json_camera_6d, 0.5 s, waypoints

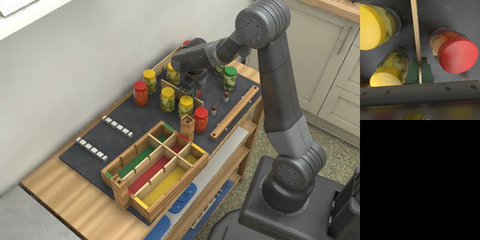R 47 -83 1363, -3 64 77, 60 -60 52, 5. Base. Camera 1056, 3 -64 -77
{"arm": {"position": [0.047, -0.083, 1.363], "rotation": [-0.797, -0.476, 0.371, 0.603, -0.602, 0.524], "gripper": 0.005}, "base": [0.000, 0.000, 0.000]}

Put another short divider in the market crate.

{"arm": {"position": [0.046, -0.152, 1.252], "rotation": [-0.797, -0.476, 0.371, 0.603, -0.602, 0.524], "gripper": 0.000}, "base": [0.000, 0.000, 0.000]}
